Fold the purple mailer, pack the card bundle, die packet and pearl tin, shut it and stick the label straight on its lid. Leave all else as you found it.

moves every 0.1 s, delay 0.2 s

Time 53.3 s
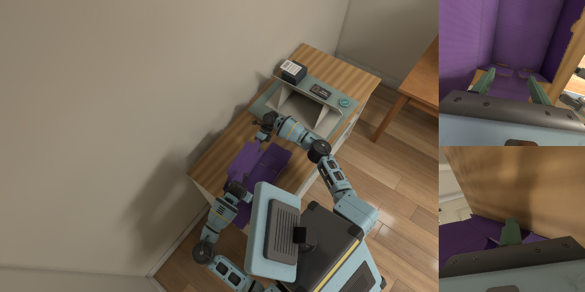C563 R500883424457573446543568559000e581846404 L475873357507599514581503441069e433830284

R516501479505507505500
R511501473507508505500
R502502469510508503500
R493502468513507501500
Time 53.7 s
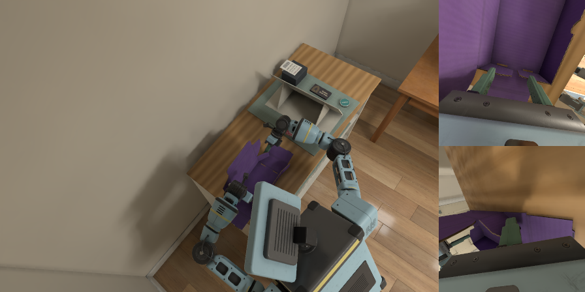C563 R508883415447573458544566560000e605849403 L475873357507599514581502441069e433830284

R485502470514506501500
R479501477514506501500e501495501
R475500484514505501500e489495504
R472500490512504500500
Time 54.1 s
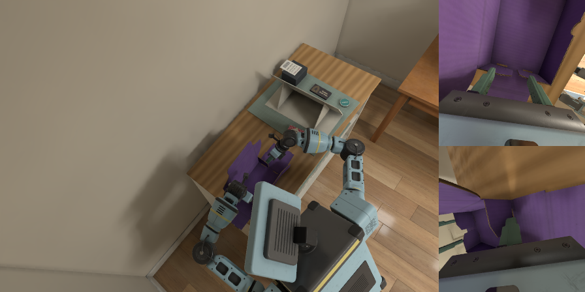C563 R504883403441578480549554568000e612847402 L475873357507599514581502441069e433830284

R471501499509502497500
R473502504506501496500
R484502504503500497500
R498502500501500499500
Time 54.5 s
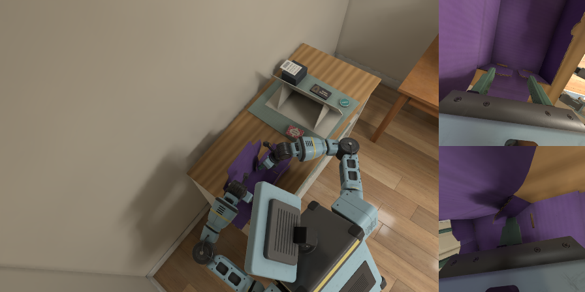C563 R493883400442581494553543573000e600847404 L475873357507599514581502441069e433830284

R515501490
R525501482
R518501487
hold
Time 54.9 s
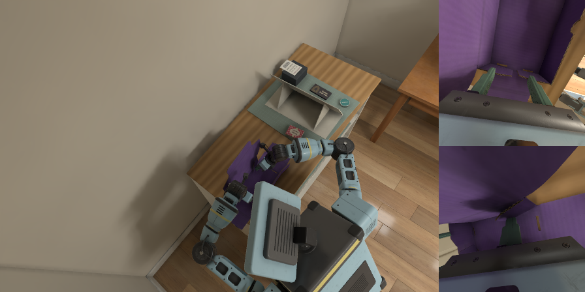C563 R497883396443582496553541574000e605847404 L475873357507599514581503441069e433830284

hold
hold
hold
hold
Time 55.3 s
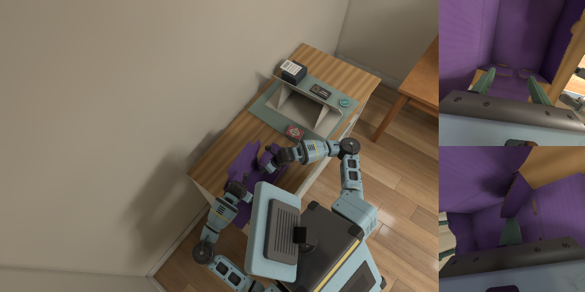C563 R499883394443582496553541574000e607846403 L475873357507599514581502441069e433830284

R498503502
R497503503
hold
R498502503
hold
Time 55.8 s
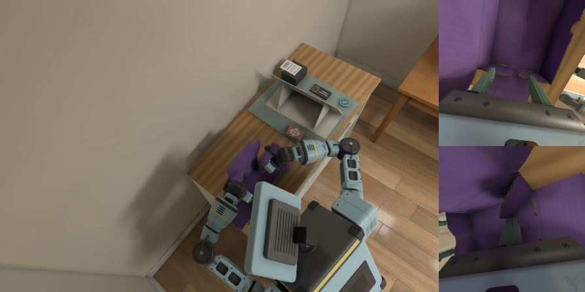C563 R499883394443582496553541574000e606847403 L475873357507599514581502441069e433830284

hold
R505483500497498497500
R512464497495497494500e500481503
R518460494494496493500e504479502
R524466492494496493500e508481500
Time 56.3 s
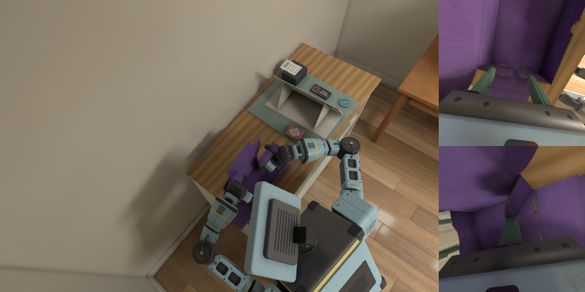C563 R503873393448585490553541574000e607843404 L475873357507599514581502441069e433830284

R532479490494496493500
R539492487494495493500
R543500487493495493500
R541507488493496493500
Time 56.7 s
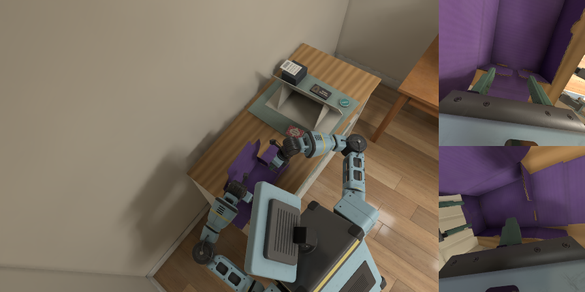C563 R519865389458588480553542574000e614837403 L475873357507599514581502441069e433830284

R536520493494496492500
R529533498494496492500
R523541502493496493500
R518541507494496494500
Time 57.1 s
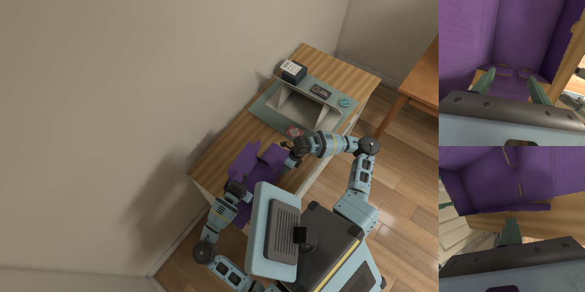C563 R534875386469590470553542574000e626837399 L475873357507599514581502441069e433830284

R509526522497497496500
R499509536499499498500
R486502539e480500510
R475501534e471502513
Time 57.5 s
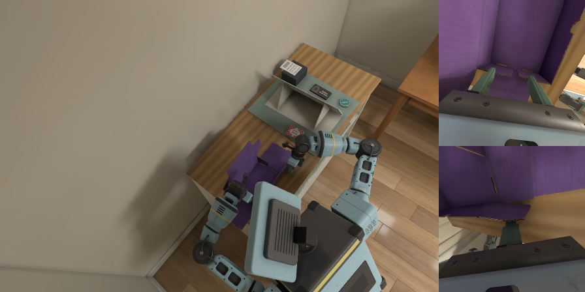C563 R536884397475590465553543573000e626840398 L475873357507599514581502441069e433830284

R468501523
R465501511
R464501499
R466501490
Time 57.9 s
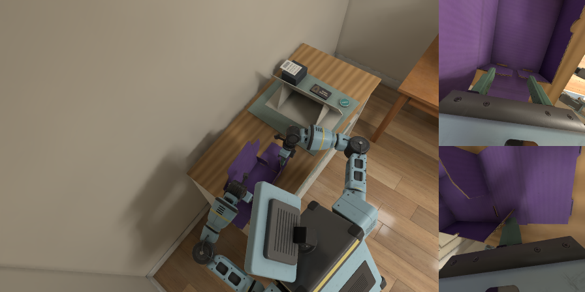C563 R522884404475590465552543574000e612842403 L475873357507599514581502442069e433830284

R472501484
R479501480
R487501476
R494502473
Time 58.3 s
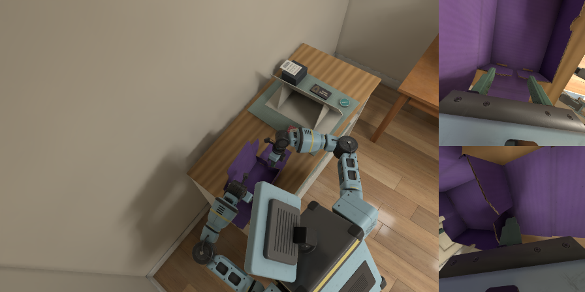C563 R512883395475590466553543574000e602844405 L475873357507599514581502442069e433830284

R501502473e506498499
R507501476
R506501486
R499501498
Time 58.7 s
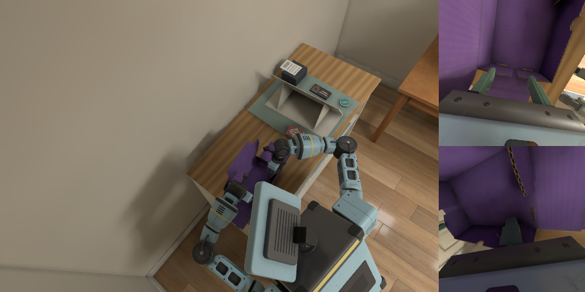C563 R514883385475591466553542574000e604844404 L475873357507599514581502441069e433830284

R484501513
R473498524500500500500
R479480523501502503500
R493462519503504506500
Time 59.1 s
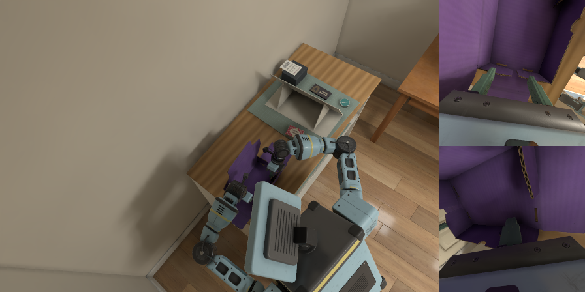C563 R507882389474590466553543573000e598844405 L475873357507599514581502441069e433830284

R508462526504504507500
R517475535504504507500e526488497
R522488542504505508500e530491495
R524496545503505508500
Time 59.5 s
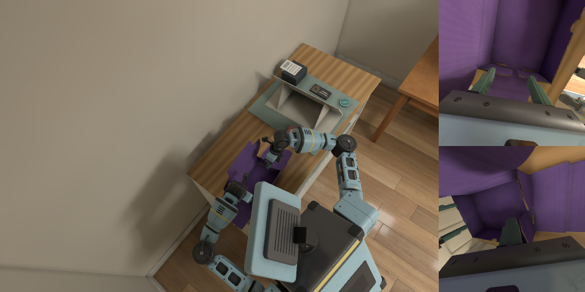C563 R510868399464589472553545573000e604839405 L475873357507599514581502441069e433830284

R525499546503504508500
R525501547504504508500
R524506547504505507500
R523510545504505507500
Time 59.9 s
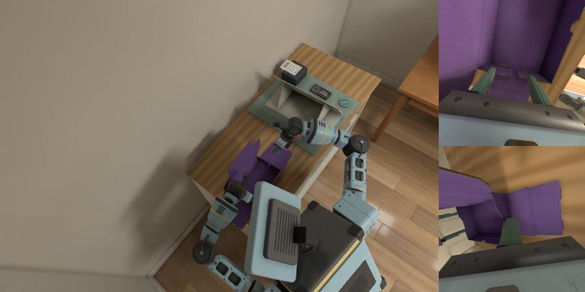C563 R522867422449584480551548571000e617838402 L475873357507599514581502441069e433830284

R521515545504504507500 L495516499500499497500
R518521542503504507500 L494516496503500495500
R509529525502503504500e507505496 L493517495504500494500
R501533508 L493517495504500494500
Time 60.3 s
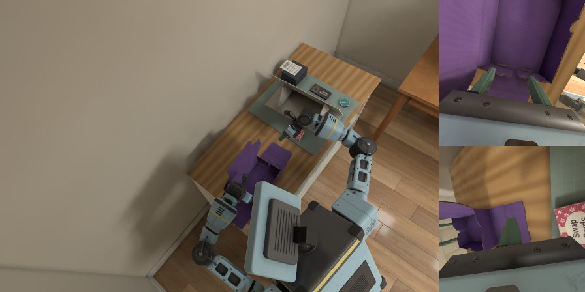C563 R530874440439578487550551570000e622841400 L474873356511598519581502441069e431832280

R497529499 L495516497
R496522497
R497512499
R498505500
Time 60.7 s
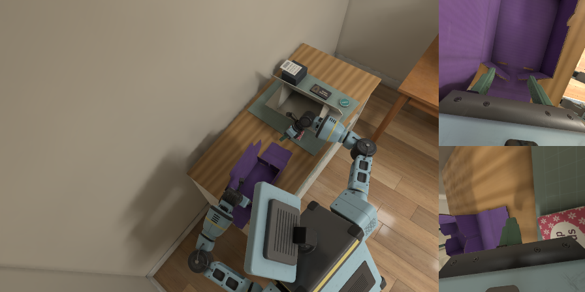C563 R529884440439578488551550570000e623843399 L473874354514596524581502441069e428834276

hold
hold
hold
R502502498510500491500 L501515504495500501500
R505503495521500483500 L504515507492499503500
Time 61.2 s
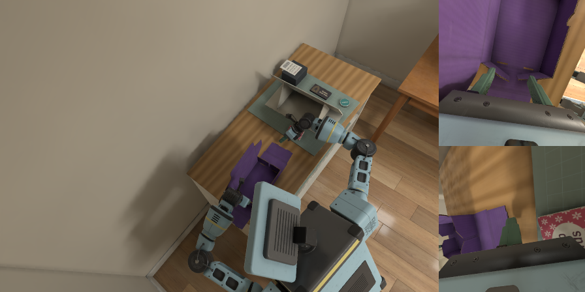C563 R529885440439578488551550570000e623844399 L473874354514596523581502441069e428834276

R505501495525500480500 L506515509491500504500
R505503496523500481500 L506515509491500504500
R502509497515500488500 L503515507
R498514498 L500516503497500500500
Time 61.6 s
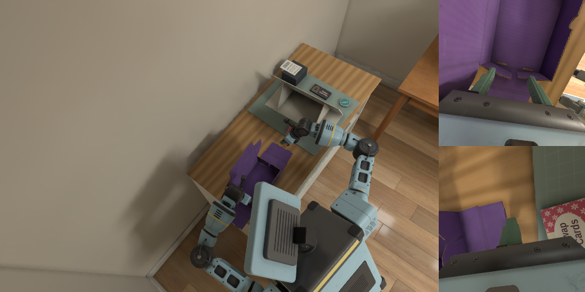C563 R531885437458590514558514580000e625841399 L475873357509598515581502442069e433831284

R494512495
R492506494
R492505493
R493503495
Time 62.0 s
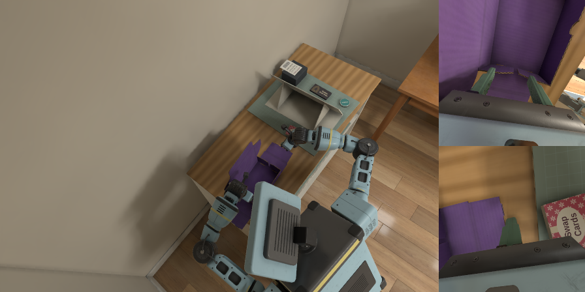C563 R531888435464590524559502581000e624842399 L476874358507599514581502442070e434831285

R494499497 L498515500
R495495497
R494489497
R493486496e497493502
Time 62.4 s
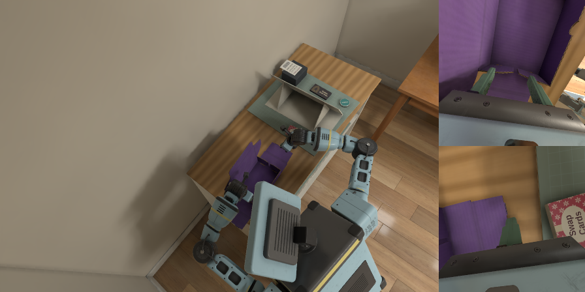C563 R531888434465591524559502581000e624841399 L476874358507599514581502442070e433831285

R492483495
R492480494
R490477492
R488474490
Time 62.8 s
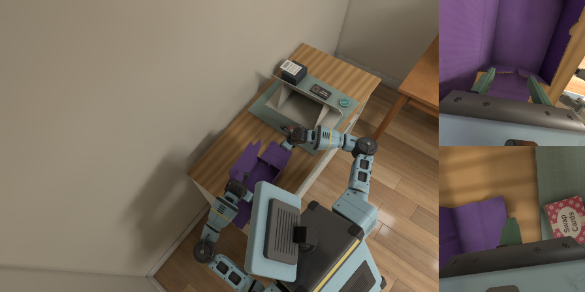C563 R530880433465591524559502581000e623839400 L476874358507599514581502442070e433830284

R486473487
R484474485
R483475483
R485479485
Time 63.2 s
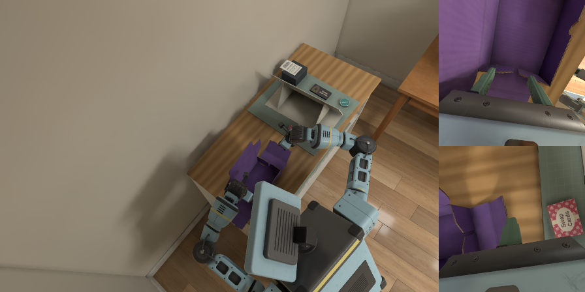C563 R526867427464591523559502581000e619836402 L476874358507599514581502442070e433831284

R497490499496500502500
R509502513493500505500
R516508520492500506500
R516510521492500506500
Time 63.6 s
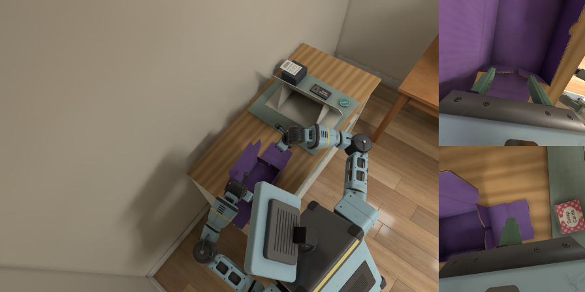C563 R524862426461590518559509581000e618835402 L476874358507599514581502441070e433831284

R511514520492500507500
R506519519492500507500
R504522518492500507500e504504498
R503523518490500508500e503505498
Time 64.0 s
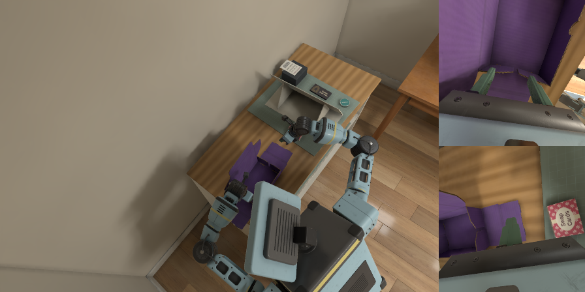C563 R530868434453588507557525579000e624838400 L476874358507599514581502441070e433831284

R500526515487501510500
R497531510486501511500
R496529504491500508500
R497522500
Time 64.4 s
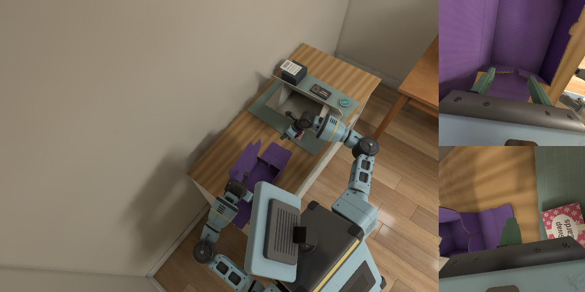C563 R530879440441580491552547571000e624842399 L476874358507599514581502441070e433831284

R498513500
hold
R499501501
hold
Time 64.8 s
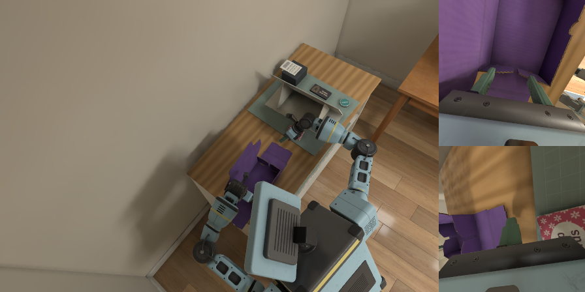C563 R529885440439578488551550570000e624844399 L476874358507599514581502441070e433831284

hold
hold
R501502498510500491500 L498515499
R504503494521500482500 L499515499
R505502492525500479500
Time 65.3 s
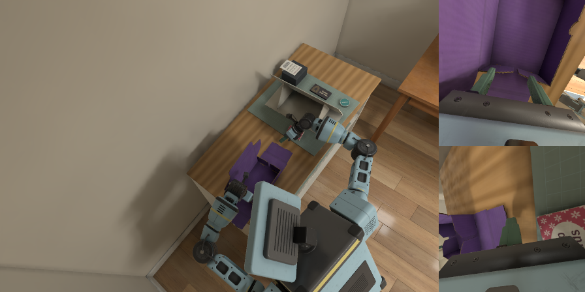C563 R530885439446584498555537575000e624843399 L476874358507599514581502441070e433831284

R505502494523500481500
R502506497514500488500
R498511498
R495509496
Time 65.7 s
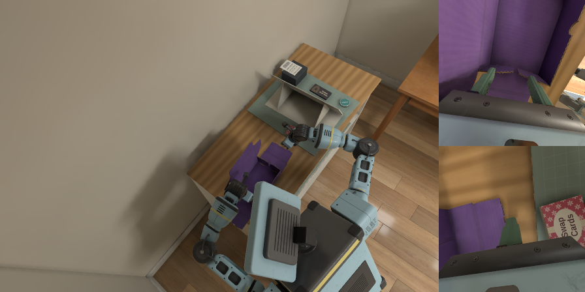C563 R532886436464591522559504581000e625841399 L476874358507599514581502441069e434831285

R493503494
R494496495e497496502
R495490497
R494484495
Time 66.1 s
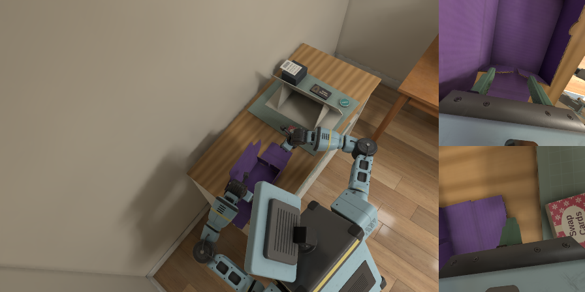C563 R531887434465591523559503580000e624841399 L476874358507599514581502442069e433831285

R493479494
R490475491
R488474489
R486474486
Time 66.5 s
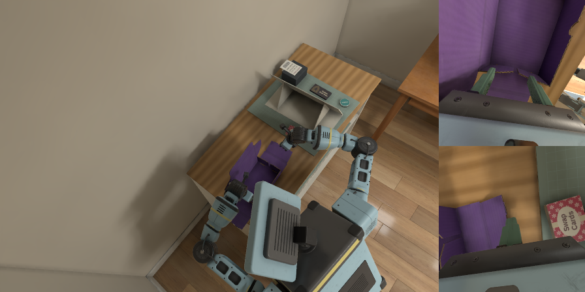C563 R529877431465591523559502580000e622839400 L476874358507599514581502442069e433831285

R483475484
R481479481
R480481480
R481486479e484494506
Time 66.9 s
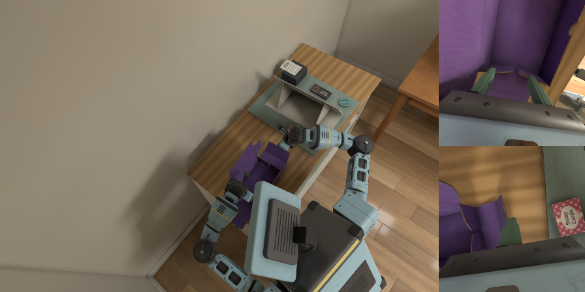C563 R523866423465591523559503581000e617837402 L476874358507599514581502442069e434831285

R481491480e485494505
R483495483
R486497486
R491500492
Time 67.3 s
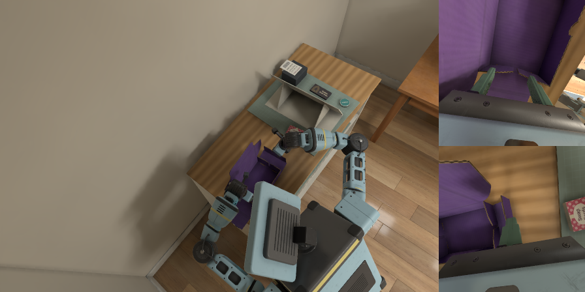C563 R517862415465591523559503581000e610835404 L476874358508599514581502442070e434831285

hold
hold
R500500503
R506496510498500501500
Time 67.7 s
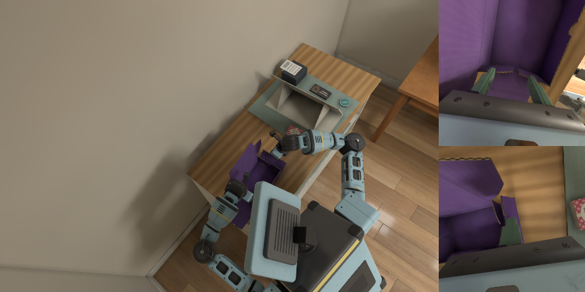C563 R515861413464591523559503581000e608835405 L476874358508599514581502442069e434831285

R513492517497500503500
R516490520496500504500
R516492520496500503500
R515502522495500504500
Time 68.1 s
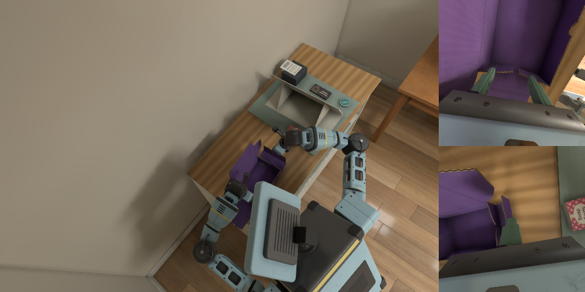C563 R521858420461590518559510580000e614834403 L476874358508599514581502442069e433831284

R515513525493500505500
R515517526493500506500
R513518524493500506500
R510522521493500506500
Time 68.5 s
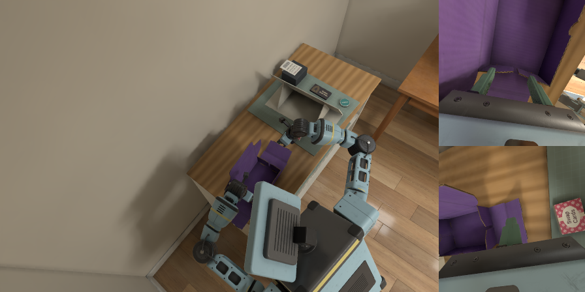C563 R527862431454588509557522579000e621836401 L476874358508599514581502442069e433831284

R506525518493500506500
R504526516492500506500
R503527515492500506500
R500529510490501508500e501506499
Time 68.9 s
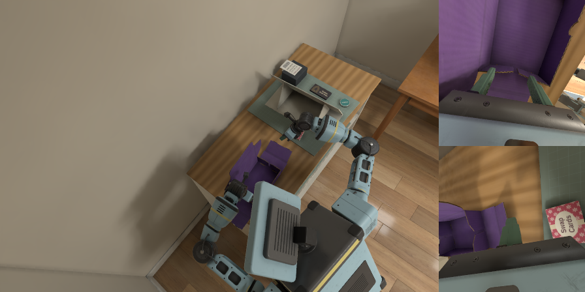C563 R530872437447585499555535576000e624839399 L476874358508599514581502442069e433831284

R497529504489501508500e500507499
R497523502493500505500e499509499
R497517500
R498509500500500500500
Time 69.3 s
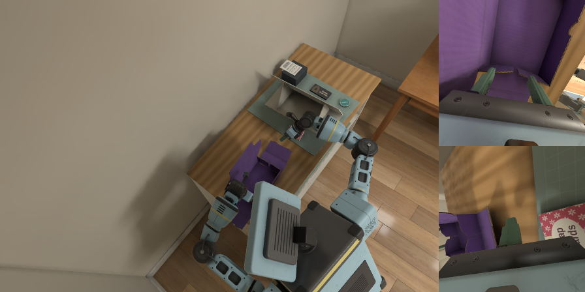C563 R530883440439578488551550570000e624843399 L476874358508599514581502442069e433831285

hold
hold
hold
hold
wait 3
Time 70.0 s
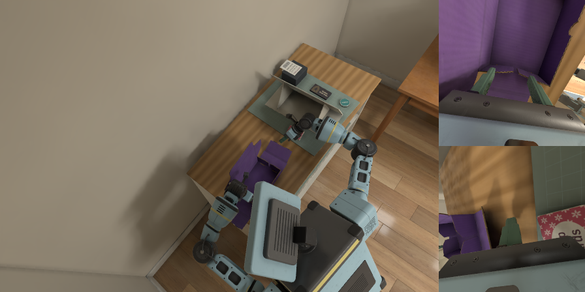C563 R529885439439578488551550570000e624844399 L476874358508599514581502442069e433831285

R492501491 L498515499497500500496
R486501483501500500500
R486496483505501499500
R487487486510503498500
R486478485513503497500
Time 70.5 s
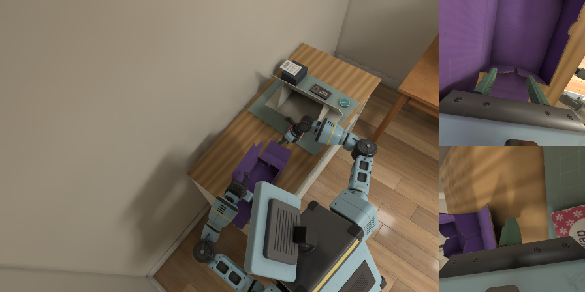C563 R525883433439579493552546572000e625843399 L476874358507599513581502441063e434831285

R484473483513502496500
R485476485512502497500
R487482487511501498500
R489486489509501498500
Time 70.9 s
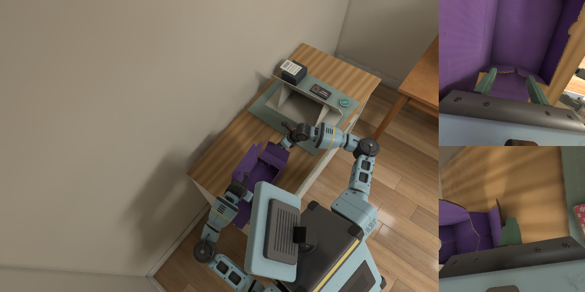C563 R519872425442581512556529577000e625840399 L476874358507599513581502441064e434831285

R489487488510501497500
R487488486512501496500
R486490485514500495512
R486490485513500496500e484496507
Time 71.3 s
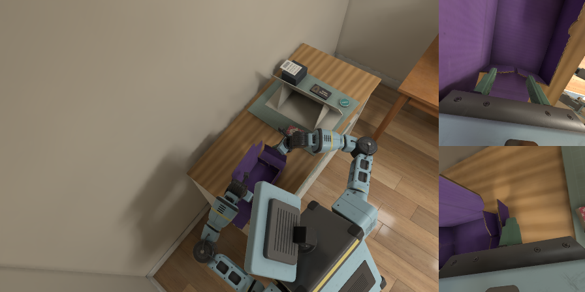C563 R515866419446580527559512580000e621839401 L476874358507599513581502441064e434831285

R487492486510500498540
R490495490506500499500
R492498493
R494498495
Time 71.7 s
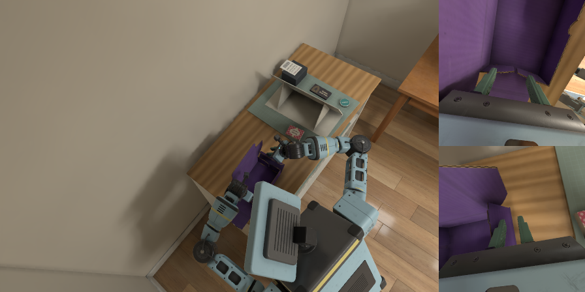C563 R511863414448576538559500581039e614838403 L476874358507599513581502441063e434831285

R493499495499500500520
R491502493
R490505491499500500497
R490509490494500504500
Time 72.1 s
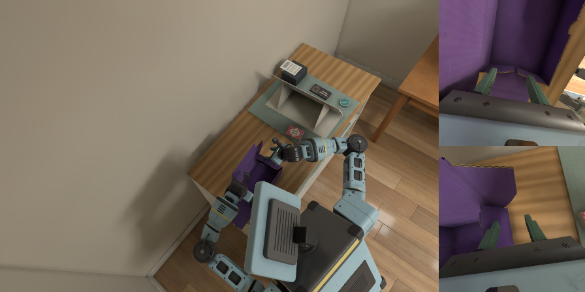C563 R508862410448576538559501581060e611838404 L476874358507599513581502441063e434831285

R491512491489500508500
R492513492487500510500
R492512492487500510500
R494507495492500506500
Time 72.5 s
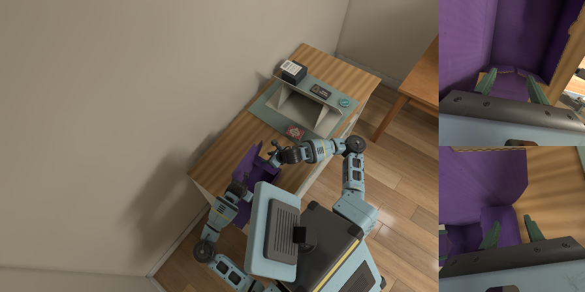C563 R505867405439575525558520579050e612842403 L476874358507599513581502441063e434831285

hold
R498501500
hold
R498504500499499500497
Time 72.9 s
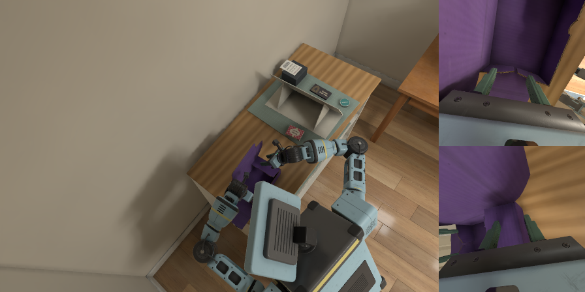C563 R504867404436574522557526578050e614843403 L476874358507599513581502441063e434831285

R495512497496499503500
R492521495494500505494
R495523498499500500500
R498521502506500495482e494504501
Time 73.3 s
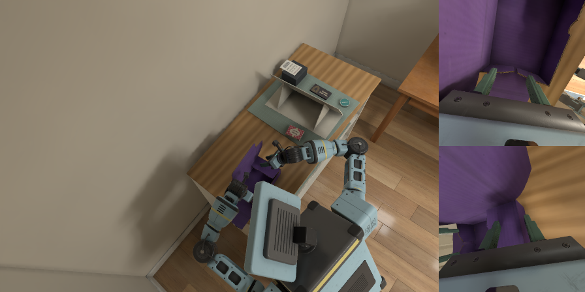C563 R503872402433572518556532577051e615845402 L476874358507599513581502441063e434831285

R500518502510500491500e489502503
R499518500511499489495e484504504
R500517502512499489500e484503504
R500515503511500489490
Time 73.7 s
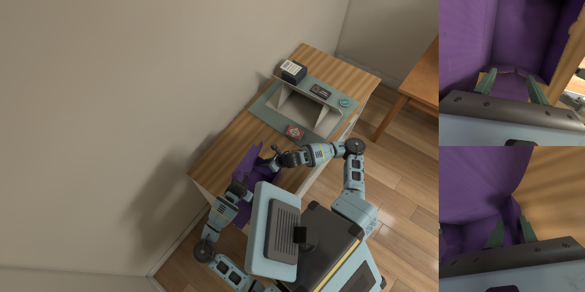C563 R503878403442575531558512580032e611846403 L476874358507599513581502441063e434831285

R501509504507500493500
R500505503502499497490
R501504504499500499490
R502503505499500499490
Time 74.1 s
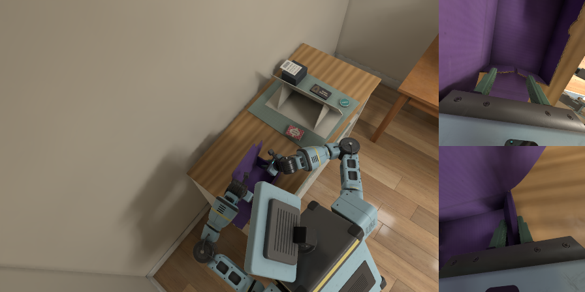C563 R504880404447576538559501581023e607847403 L476874358507599513581502441063e434831285

R502501505500500499490
R502499506501500498490
hold
hold
